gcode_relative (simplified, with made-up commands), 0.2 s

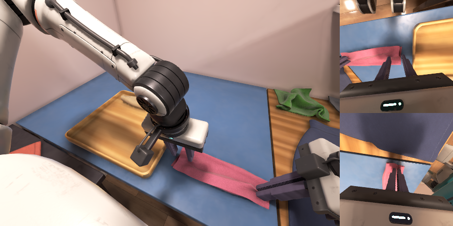R 370 -85 21, -4 34 -94, -99 -12 -1, 6. L 349 131 39, 27 -5 -96, -12 99 -9, 39. Base. Head 32 42. Camera 141 44 397, 63 39 -67, 53 -85 0

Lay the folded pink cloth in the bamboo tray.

T1 G91 G1 X0.0 Y0.0 Z0.0 A0.0 B0.0 C0.0 S5.4
T2 G91 G1 X0.5 Y-0.7 Z-0.9
